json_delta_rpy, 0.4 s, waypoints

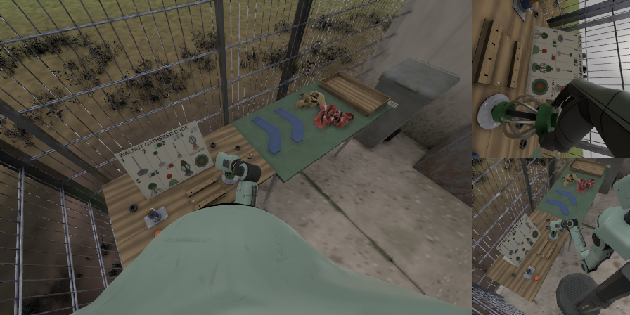R 578 -21 187, 65 -23 -72, 33 94 -1, 36, tips 19 19 148, 20 94 150, 8 54 76, -14 51 68. Base. Camera 100 -7 929, 55 -6 -83, -10 -99 0

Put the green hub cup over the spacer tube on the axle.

{"arm": {"position": {"x": -1.0, "y": 0.1, "z": 2.9}, "grip": 0.38, "thumb": {"thumb_x": 0.4, "thumb_y": -6.8, "thumb_z": 0.1}, "index": {"index_x": -0.1, "index_y": 6.6, "index_z": 0.0}, "middle": {"middle_x": 0.0, "middle_y": -0.5, "middle_z": 3.5}, "ring": {"ring_x": 0.0, "ring_y": -1.0, "ring_z": 3.0}}}
